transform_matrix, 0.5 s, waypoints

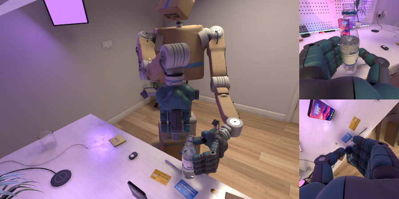R 712 -190 274, 8 -1 -100, -98 18 -8, 22, tips 0 -26 180, 43 22 183, 14 22 183, -14 22 183, -43 21 183. L 700 -119 113, 41 -90 -16, -91 -42 0, 53, tips 0 41 179, 43 -37 183, 14 -37 183, -14 -37 183, -43 -37 183. Camera 1176 -299 639, -90 5 -44, 9 99 -8
right matrix: -0.177 -0.981 0.080 0.712 -0.984 0.177 -0.009 -0.190 -0.005 -0.081 -0.997 0.274; gripper: 0.022; thumb: 0.000 -0.026 0.180; index: 0.043 0.022 0.183; middle: 0.014 0.022 0.183; ring: -0.014 0.022 0.183; little: -0.043 0.021 0.183
left matrix: 0.067 -0.908 0.414 0.700 -0.150 -0.420 -0.895 -0.119 0.986 -0.002 -0.164 0.113; gripper: 0.053; thumb: 0.000 0.041 0.179; index: 0.043 -0.037 0.183; middle: 0.014 -0.037 0.183; ring: -0.014 -0.037 0.183; little: -0.043 -0.037 0.183

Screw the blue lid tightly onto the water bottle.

right matrix: -0.041 -0.998 0.047 0.702 -0.999 0.042 0.003 -0.134 -0.005 -0.047 -0.999 0.273; gripper: 0.007; thumb: 0.000 -0.023 0.179; index: 0.043 0.020 0.183; middle: 0.014 0.021 0.183; ring: -0.014 0.021 0.183; little: -0.043 0.020 0.183
left matrix: 0.072 -0.905 0.418 0.701 -0.153 -0.425 -0.892 -0.119 0.986 0.001 -0.169 0.113; gripper: 0.037; thumb: 0.000 0.019 0.174; index: 0.043 -0.025 0.181; middle: 0.014 -0.025 0.181; ring: -0.014 -0.025 0.181; little: -0.043 -0.024 0.181
